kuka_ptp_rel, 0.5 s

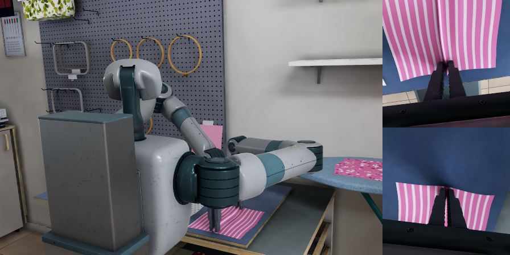R joints 86 21 -92 90 86 -86 70, 636 -59 25, 0 0 -100, -2 -100 0, 6. L joints 113 0 -123 119 98 -51 109, 416 -53 25, 0 0 -100, -2 -100 0, 10. Torso joints 524. Base. Camera -723 -638 657, 85 50 -20, 50 -87 -4

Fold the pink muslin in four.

R: PTP_REL {A1 -0.02, A2 -0.01, A3 0.02, A4 -0.18, A5 -0.02, A6 0.03, A7 -0.19}
R: GRIP(0.7)
L: PTP_REL {A1 -0.07, A2 0.15, A3 0.01, A4 0.01, A5 -0.03, A6 -0.07, A7 -0.12}
L: GRIP(5.0)
